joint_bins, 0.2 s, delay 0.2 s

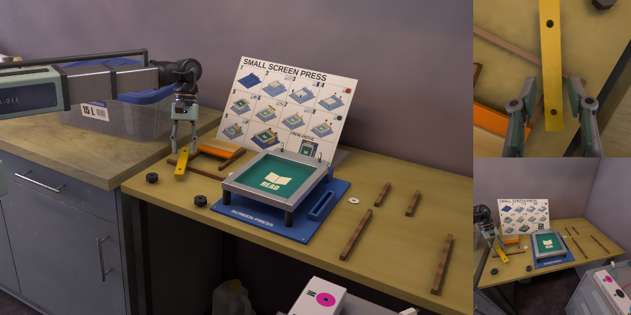R joints 25 89 104 106 -18 -102 -55, 584 -321 49, -33 -18 -93, -48 88 0, 38. Torso joints 681. Base. Camera -400 -1052 644, 78 44 -45, 51 -86 4

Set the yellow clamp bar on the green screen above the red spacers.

128 128 128 128 128 128 128 100 128 128 128 128
